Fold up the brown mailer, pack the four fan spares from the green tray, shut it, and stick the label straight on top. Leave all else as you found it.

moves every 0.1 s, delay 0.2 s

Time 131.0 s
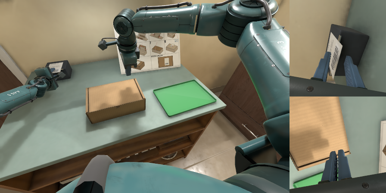C545 R481581369493598520470479593004e554520328 L370600399473526593507597476024e395557279 E482545

L499494499
L500489499
R499501500 L501488497
L501479495
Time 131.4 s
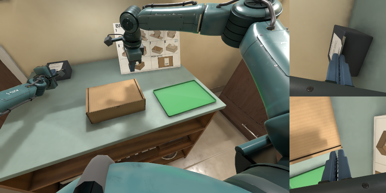C545 R484580373493597522470477592004e556521328 L369598399473525593507597476000e395556279 E482545

L501474495501500500500
R500500500 L502473494502500501500e488476492
L502472493503500501500e488477490
L502477494
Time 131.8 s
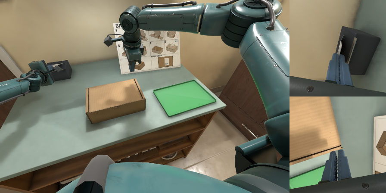C545 R484580373493597522470477592004e556521329 L370589397472524593507597477000e391548277 E482545

L501484496502500500500
L501493498
hold
hold
